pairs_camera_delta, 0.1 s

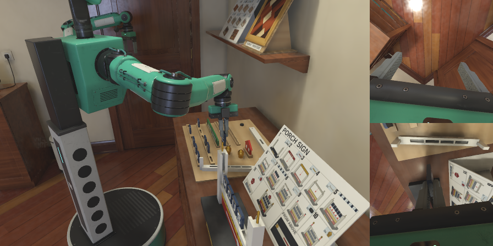R 161 45 1002, 8 97 22, 99 -10 8, 7. L -363 -488 1639, 5 90 44, -67 -30 68, 110. Base. Camera 705, -5 -89 -44

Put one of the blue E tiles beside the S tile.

R: position x=+8 y=+14 z=-52 rotation rx=-0.3 ry=+0.1 rz=+0.0 grip=-7 | L: position x=+0 y=+0 z=+0 | base forward=+0 left=+0 turn_left=+0.0
